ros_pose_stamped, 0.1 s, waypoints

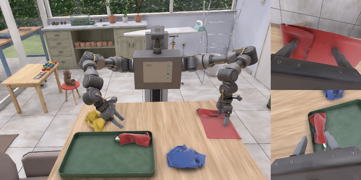R 655 -213 124, -2 64 -77, 100 3 0, 55. L 470 384 14, -1 1 -100, 100 -2 -1, 110. Base. Camera 1459 -66 756, -88 -7 -48, -6 100 -4
right_pose: {position: {x: 0.6548, y: -0.2128, z: 0.1240}, orientation: {x: -0.654, y: -0.677, z: -0.234, w: 0.244}}
right_gripper: {position: 0.0554}
left_pose: {position: {x: 0.4702, y: 0.3844, z: 0.0139}, orientation: {x: -0.713, y: -0.701, z: 0.000, w: 0.005}}
left_gripper: {position: 0.1096}
base: {forward: 0.0000, left: 0.0000, turn_left: 0.000}

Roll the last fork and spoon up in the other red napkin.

right_pose: {position: {x: 0.6553, y: -0.2123, z: 0.1237}, orientation: {x: -0.652, y: -0.678, z: -0.235, w: 0.246}}
left_pose: {position: {x: 0.4696, y: 0.3971, z: 0.0119}, orientation: {x: -0.713, y: -0.701, z: 0.000, w: 0.006}}
